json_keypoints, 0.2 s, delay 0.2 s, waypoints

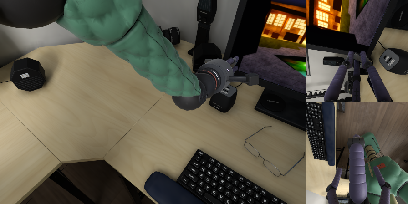R 495 2 316, 0 0 -100, 0 -100 0, 102. L 656 660 181, 74 63 -25, 34 -67 -66, 21. Camera 379 222 561, 3 65 -76, 99 -12 -6
{"right": {"points": [495.1, 2.6, 435.5, 494.9, 63.4, 315.4, 495.0, -58.6, 315.6]}, "left": {"points": [567.3, 584.6, 211.4, 662.7, 646.3, 167.4, 648.5, 673.8, 194.5]}}

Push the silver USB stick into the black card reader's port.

{"right": {"points": [495.1, 2.8, 435.3, 494.9, 63.6, 315.2, 495.0, -58.3, 315.3]}, "left": {"points": [590.2, 582.3, 184.1, 683.4, 651.9, 152.9, 675.2, 665.4, 165.2]}}
